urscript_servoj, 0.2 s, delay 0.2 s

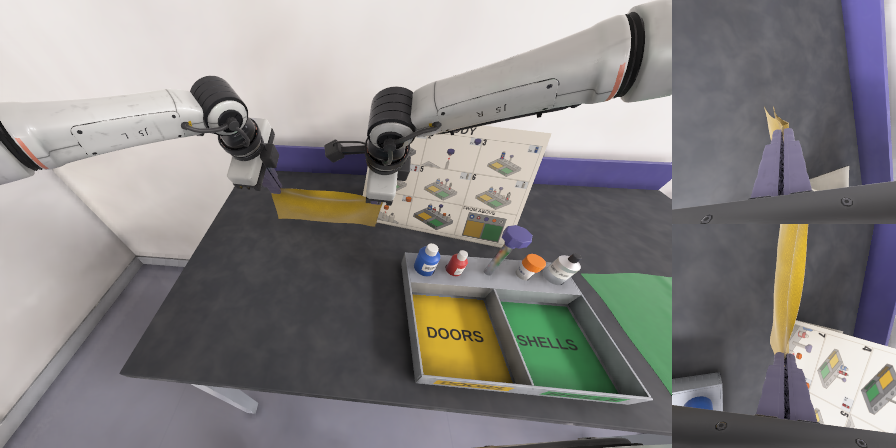R joints 118 22 -125 97 -95 62 -1, 578 -140 167, 44 -11 -89, 86 -23 46, 2. L joints 98 26 -100 81 -101 65 135, 638 98 168, 43 -11 -89, 87 -22 45, 2. Torso joints 383. Base. Head -5 46. Camera 150 -8 533, 69 -6 -72, -9 -100 0
servoj([2.0606, 0.3870, -2.1887, 1.6935, -1.6559, 1.0771, -0.0109]) # right
rq_move(251) # right
servoj([1.7053, 0.4502, -1.7378, 1.4150, -1.7572, 1.1371, 2.3513]) # left
rq_move(251) # left
set_torso([0.383])
set_base([0.000, 0.000, 0.0000])
set_head([-0.0884, 0.8035])

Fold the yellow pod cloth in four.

servoj([2.0301, 0.3680, -2.2269, 1.8676, -1.7853, 1.0642, 0.2240]) # right
rq_move(255) # right
servoj([1.6726, 0.5662, -1.8061, 1.6651, -1.8791, 1.0890, 2.5282]) # left
rq_move(255) # left
set_base([0.000, 0.000, 0.0003])
